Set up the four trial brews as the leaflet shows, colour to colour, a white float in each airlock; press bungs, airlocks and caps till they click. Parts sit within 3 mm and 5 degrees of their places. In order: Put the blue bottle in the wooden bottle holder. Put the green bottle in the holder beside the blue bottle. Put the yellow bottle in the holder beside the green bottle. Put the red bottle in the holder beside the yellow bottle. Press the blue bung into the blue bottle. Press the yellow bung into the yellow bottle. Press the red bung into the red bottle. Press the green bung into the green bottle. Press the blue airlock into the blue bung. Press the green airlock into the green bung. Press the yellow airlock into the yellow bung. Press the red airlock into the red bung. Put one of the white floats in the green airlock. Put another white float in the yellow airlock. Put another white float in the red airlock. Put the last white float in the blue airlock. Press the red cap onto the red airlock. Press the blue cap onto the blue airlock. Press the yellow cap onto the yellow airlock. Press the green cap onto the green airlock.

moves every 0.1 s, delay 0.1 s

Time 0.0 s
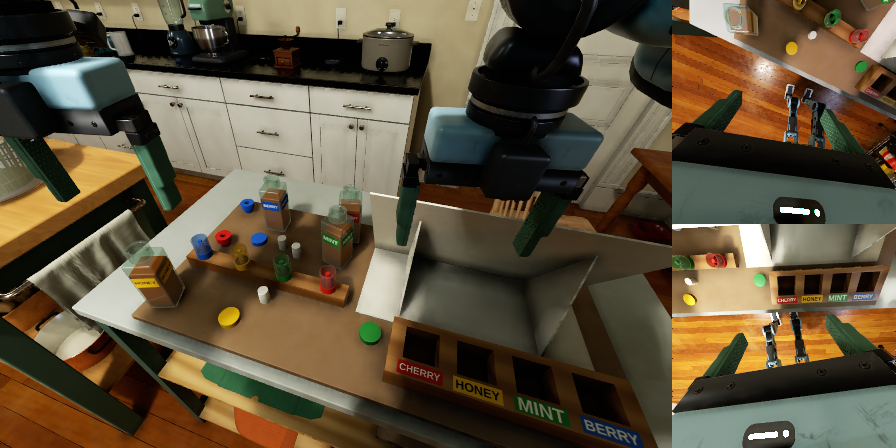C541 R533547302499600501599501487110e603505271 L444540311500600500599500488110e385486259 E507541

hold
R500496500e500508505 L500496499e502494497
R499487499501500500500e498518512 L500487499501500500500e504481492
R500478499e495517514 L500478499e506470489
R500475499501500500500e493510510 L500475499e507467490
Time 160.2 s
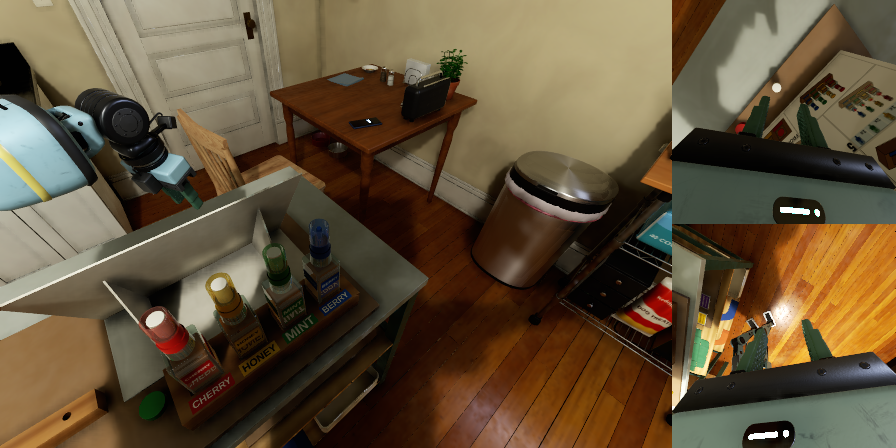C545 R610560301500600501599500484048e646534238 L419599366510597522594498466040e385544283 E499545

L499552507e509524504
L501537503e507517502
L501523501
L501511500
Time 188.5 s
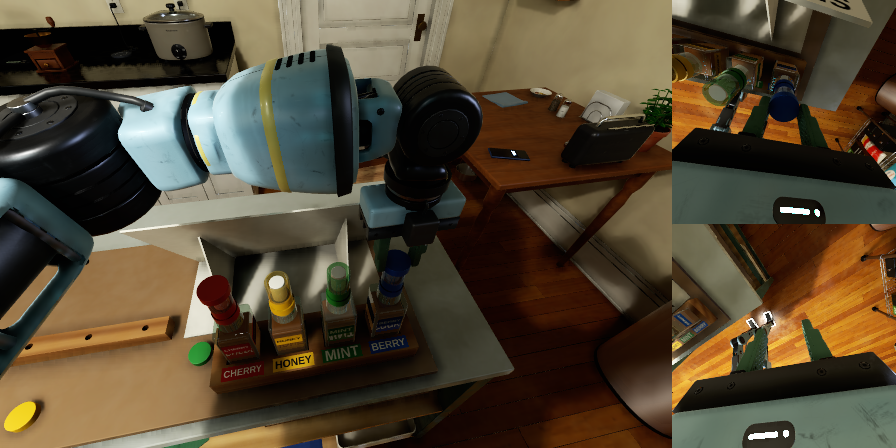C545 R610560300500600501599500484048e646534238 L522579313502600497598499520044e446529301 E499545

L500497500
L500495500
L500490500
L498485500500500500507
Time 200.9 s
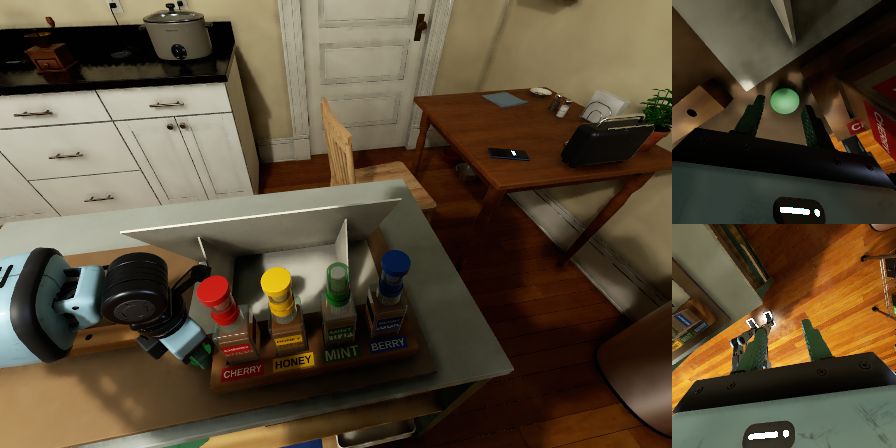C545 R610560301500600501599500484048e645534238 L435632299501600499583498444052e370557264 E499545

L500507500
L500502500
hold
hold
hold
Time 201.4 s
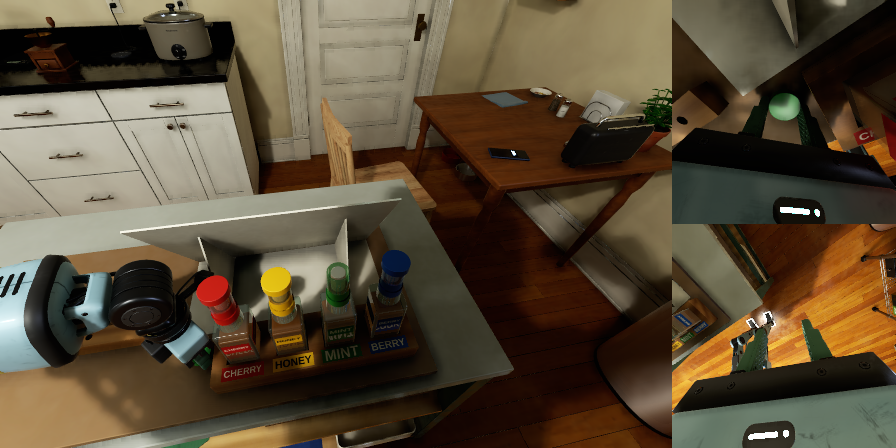C545 R610560301500600501599500484048e645534238 L435635299501600499583499444040e370559264 E499545

hold
L499493499
L499483499
L499467496
L498453493
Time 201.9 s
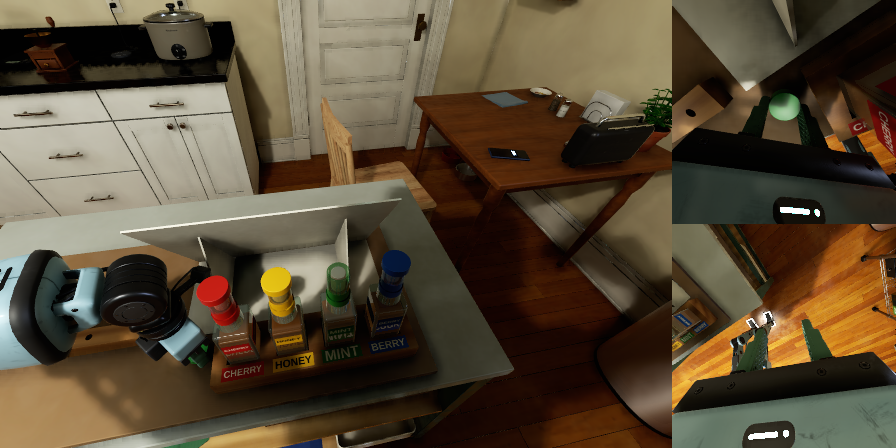C545 R610560301500600501599500484048e646534238 L435630299501600499583499444040e370557263 E499545

L498442494e492474495
L498438497e495472498
L499435498e497474499
L500435498e501475502
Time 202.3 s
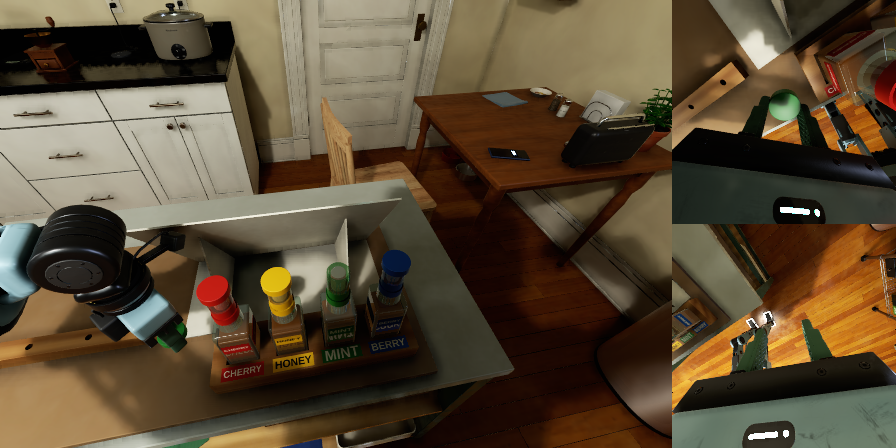C545 R610560300500600501599500484048e645534238 L434604297501600500583499444040e366547261 E499545

L504435498e503475506
L510437498499499500500e509475513
L524444498499494501500e519475526
L540456498500488501500e530475537
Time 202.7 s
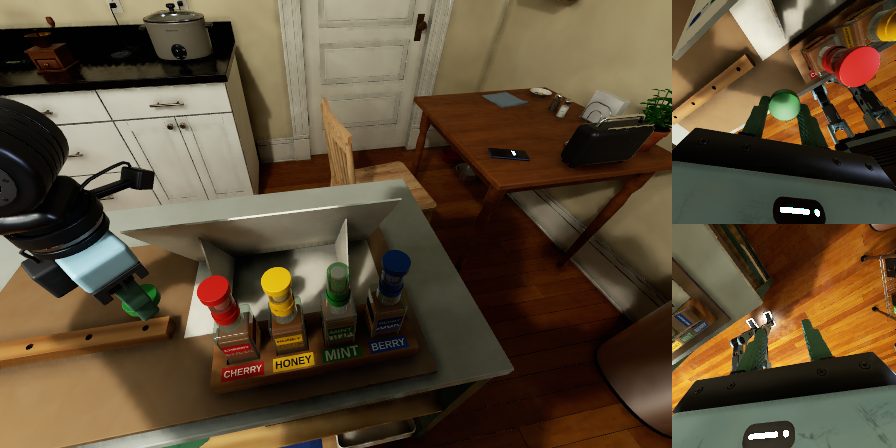C545 R610560301500600501599500484048e646534238 L437576296502600499584498446040e368536263 E499545

L555474499500484500500e540477543
L563489500500482500500e547480544
L566498504500481500500e554486543
L565502508500481499500e557489537
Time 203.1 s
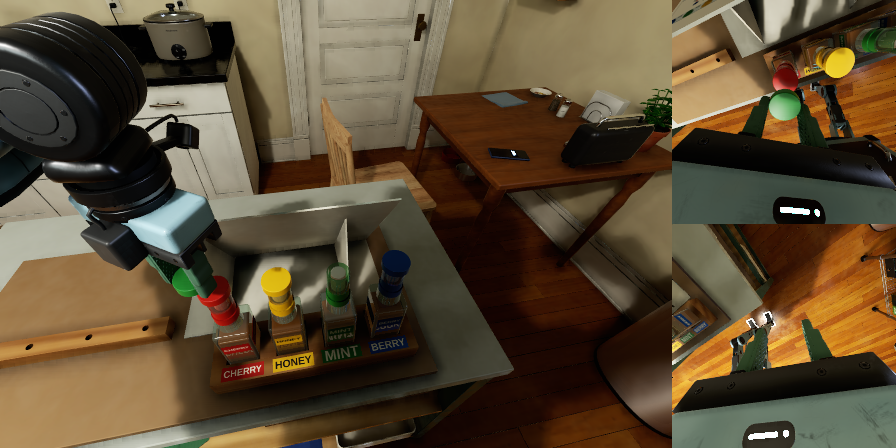C545 R610560301500600501599500484048e645534238 L461566296500600499595499468040e384526281 E499545

L564504514500481499500e558492531
L562505519501481499500e559494525
L557507521501482499500e554495518
L549511520501484499500
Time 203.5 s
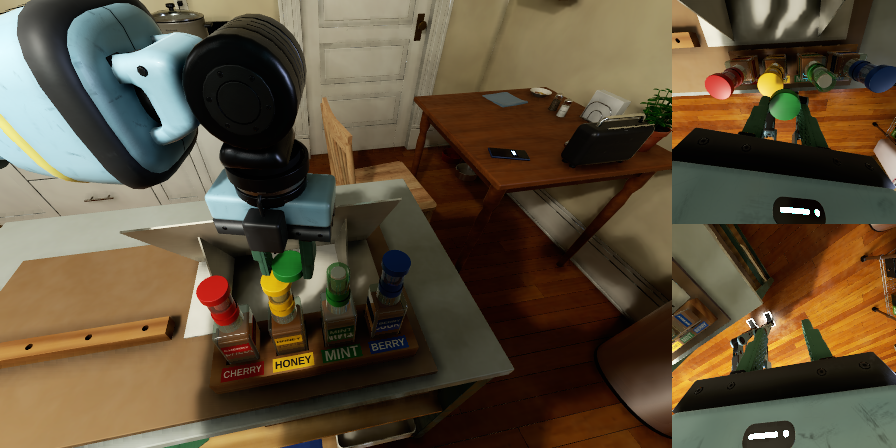C545 R610560300500600501599500484048e645535238 L488568302501600499600499496040e410522295 E499545

L533513514501490499500
L517513508
L506508504
hold
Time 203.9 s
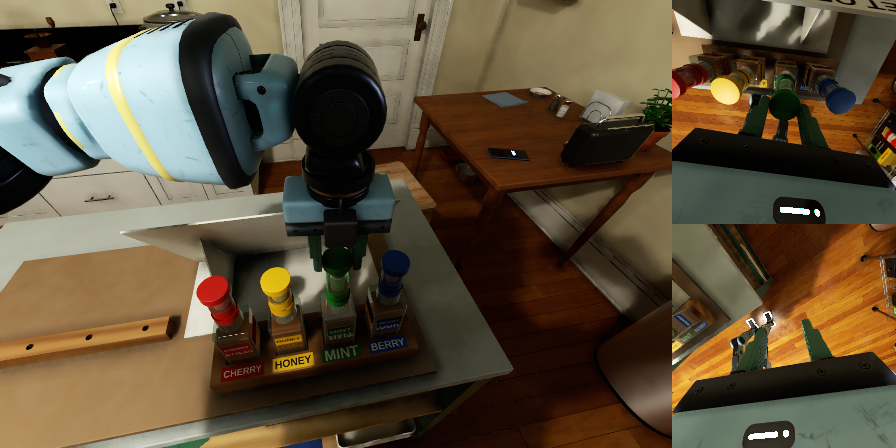C545 R610561301500600501599500484048e645534238 L501573307501600499600499508040e424523299 E499545

hold
hold
L500505500499500500500
L500511500
L500515500499500500500
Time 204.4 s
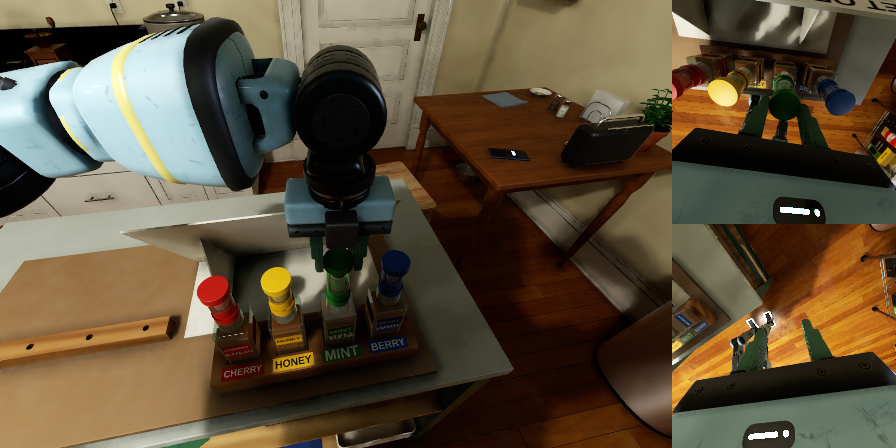C545 R610561301500600501599501484048e645534238 L501574308501600499600499508040e425524300 E499545

L500515499
L500513500
L500512500
L499511500
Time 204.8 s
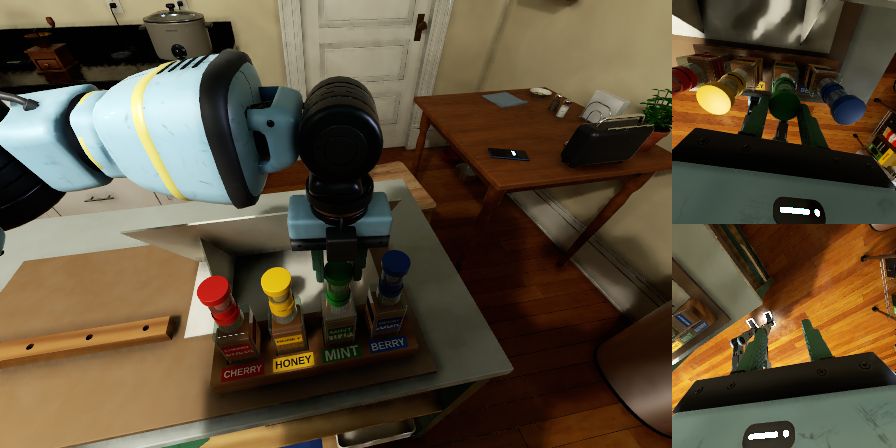C545 R610561301500600501599500484048e645534238 L501579308502600498600499508040e425527300 E499545

hold
hold
hold
L499505500
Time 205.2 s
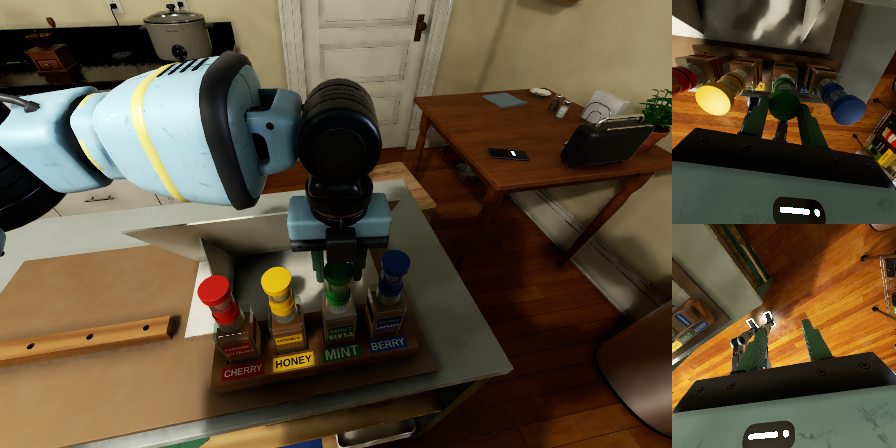C545 R610561301500600501599500484048e645535238 L501580308502600499600498508040e424528300 E499545

L499501500499500501512
L500499500
hold
L500497500
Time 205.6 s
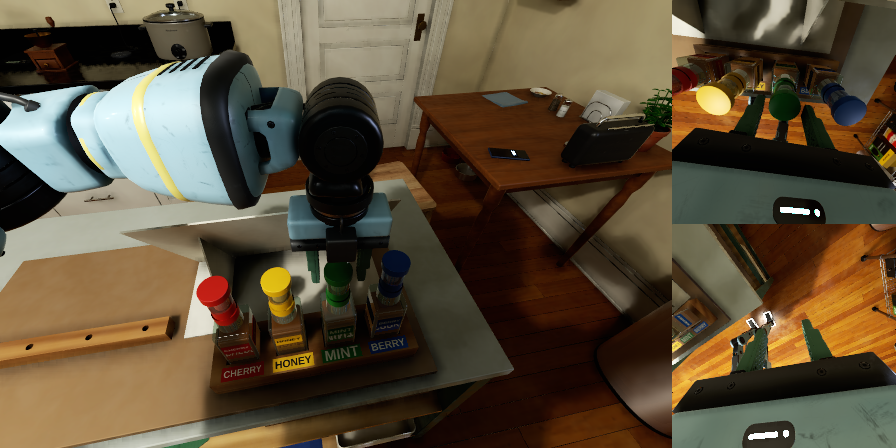C545 R610561301500600501599500484048e645534238 L501579307501600498600499508052e425528300 E499545

L500496500
L500490500
L499482498500500500538
L493470489
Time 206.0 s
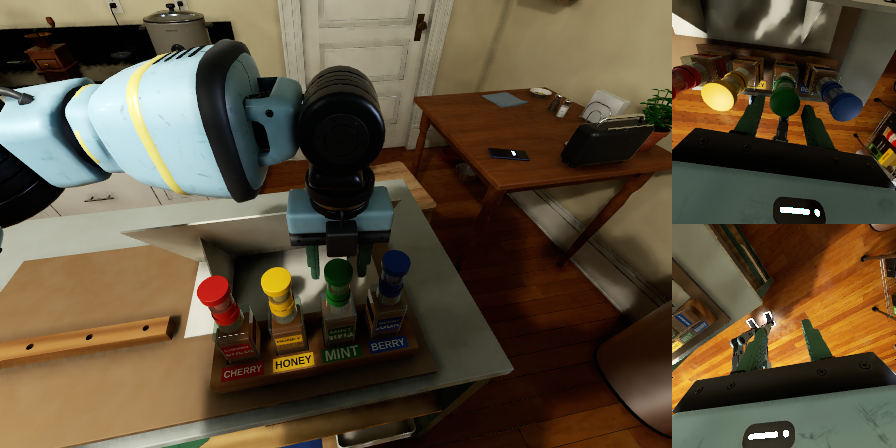C545 R610561301500600501599500484048e645534238 L501576307501600498600499508053e425526300 E499545

L487460477e488474492
L482459469
L481464466
L485474473500500500500
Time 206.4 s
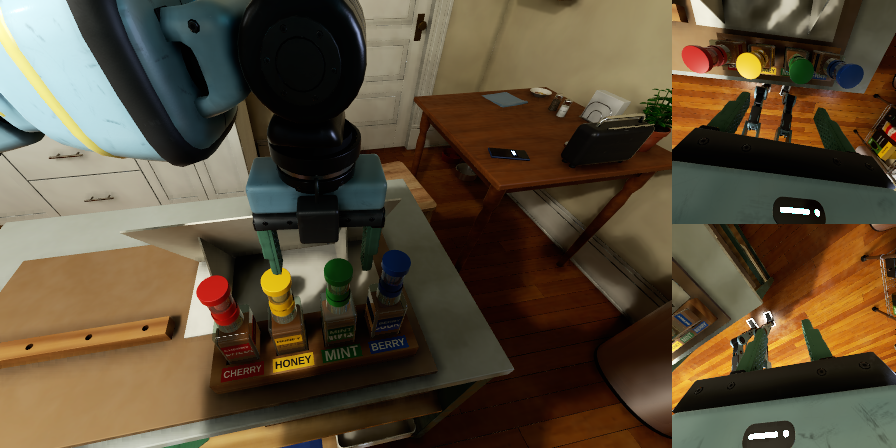C545 R610560300500600501599501484048e645534238 L495560297501600498600499508090e420517297 E499545

L490484483
L495493492
hold
L500500500
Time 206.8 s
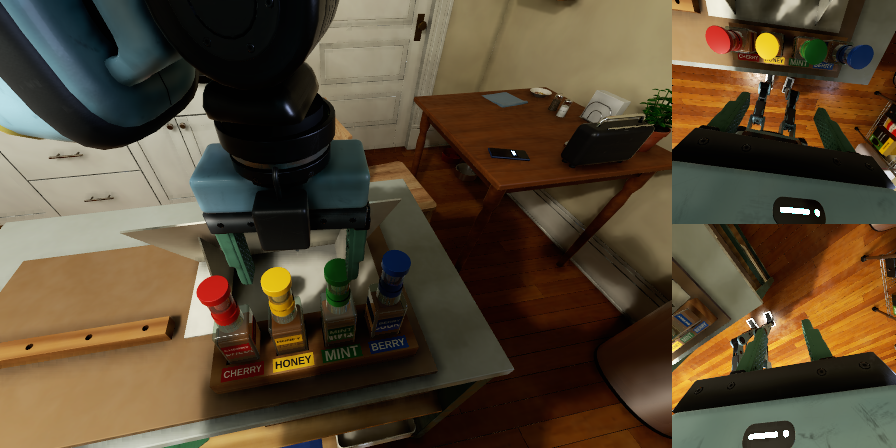C545 R610560300500600501599501484048e645534238 L491553290501600499600499507090e416512294 E499545

hold
hold
hold
hold
